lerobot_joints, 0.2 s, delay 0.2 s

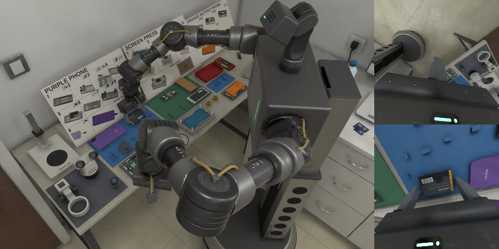R joints 88 12 -127 57 -57 19 1, 639 -223 850, -1 0 -100, 64 76 0, 89. L joints 130 47 -124 123 -73 21 66, 440 333 1106, 0 0 -100, 100 -9 0, 0. Torso joints 788. Base. Camera 312 795 1967, 5 -66 -75, -100 -7 0
{"right_j1.pos": 88.5, "right_j2.pos": 11.8, "right_j3.pos": -127.4, "right_j4.pos": 56.5, "right_j5.pos": -56.6, "right_j6.pos": 18.7, "right_j7.pos": 0.9, "right_grip.pos": 81, "left_j1.pos": 130.0, "left_j2.pos": 46.8, "left_j3.pos": -123.7, "left_j4.pos": 123.2, "left_j5.pos": -73.2, "left_j6.pos": 20.5, "left_j7.pos": 66.1, "left_grip.pos": 0, "t1.pos": 788.3, "forward.pos": 0.0, "left.pos": 0.0, "turn_left.pos": 0.0}

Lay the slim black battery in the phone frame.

{"right_j1.pos": 86.4, "right_j2.pos": 11.6, "right_j3.pos": -124.9, "right_j4.pos": 54.0, "right_j5.pos": -58.2, "right_j6.pos": 17.2, "right_j7.pos": -1.5, "right_grip.pos": 81, "left_j1.pos": 129.9, "left_j2.pos": 46.8, "left_j3.pos": -123.7, "left_j4.pos": 123.2, "left_j5.pos": -73.1, "left_j6.pos": 20.4, "left_j7.pos": 66.1, "left_grip.pos": 0, "t1.pos": 788.7, "forward.pos": 0.0, "left.pos": 0.0, "turn_left.pos": 0.0}
